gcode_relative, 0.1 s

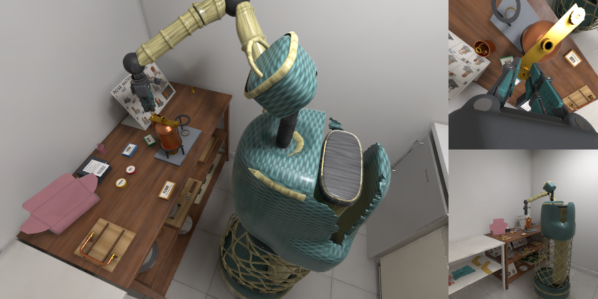R 710 -204 335, -1 0 -100, -44 90 0, 21. Base. Camera 52 490 1091, 23 -58 -78, -94 -35 -1

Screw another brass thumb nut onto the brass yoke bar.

G91 G1 X0.3 Y0.7 Z-2.6 A-0.2 B-0.1 C0.1 S0.0
